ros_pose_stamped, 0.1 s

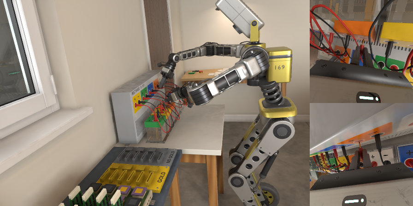R 611 -103 213, 42 38 -82, 0 -91 -42, 11. L 540 27 156, 82 -38 -42, 42 91 1, 11. Base. Camera 144 1418 579, 31 -91 -29, -95 -29 -11
right_pose: {position: {x: 0.6109, y: -0.1026, z: 0.2134}, orientation: {x: -0.954, y: 0.047, z: -0.210, w: 0.211}}
right_gripper: {position: 0.0106}
left_pose: {position: {x: 0.5396, y: 0.0269, z: 0.1563}, orientation: {x: 0.182, y: 0.823, z: -0.113, w: 0.526}}
left_gripper: {position: 0.0106}
base: {forward: 0.0000, left: 0.0000, turn_left: 0.000}

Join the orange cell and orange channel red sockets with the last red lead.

right_pose: {position: {x: 0.6180, y: -0.1023, z: 0.2134}, orientation: {x: -0.953, y: 0.047, z: -0.210, w: 0.211}}
right_gripper: {position: 0.0004}
left_pose: {position: {x: 0.5396, y: 0.0269, z: 0.1493}, orientation: {x: 0.183, y: 0.823, z: -0.114, w: 0.526}}
left_gripper: {position: 0.0000}
